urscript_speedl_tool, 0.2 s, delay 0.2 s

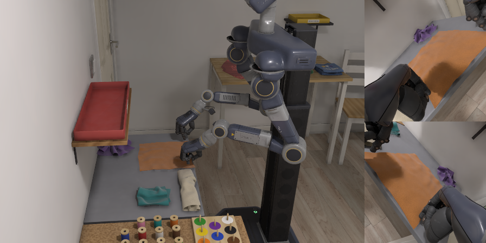R 10 915 1662, -11 99 -6, -88 -12 -46, 0, tips 21 44 80, 18 42 122, 6 44 74, -10 40 66, -22 39 59. L 31 915 1438, -12 99 3, 97 13 -22, 0, tips 21 -44 80, 17 -48 124, 6 -43 75, -10 -40 66, -23 -39 59. Base. Camera 942, 0 44 90, 100 0 0

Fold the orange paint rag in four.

speedl(in_tool([-0.035, 0.155, -0.012, 0.16, -0.03, 0.53]), a=5) # right
rq_move(255) # right
set_thumb([0.000, 0.000, 0.000]) # right
set_index([0.000, 0.000, 0.000]) # right
set_middle([0.000, 0.000, 0.000]) # right
set_ring([0.000, 0.000, 0.000]) # right
set_little([0.000, 0.000, 0.000]) # right
speedl(in_tool([-0.033, -0.164, -0.015, -0.16, -0.03, -0.37]), a=5) # left
rq_move(255) # left
set_thumb([0.000, 0.000, 0.000]) # left
set_index([0.000, 0.000, 0.000]) # left
set_middle([0.000, 0.000, 0.000]) # left
set_ring([0.000, 0.000, 0.000]) # left
set_little([0.000, 0.000, 0.000]) # left
set_base([0.000, 0.000, 0.00])
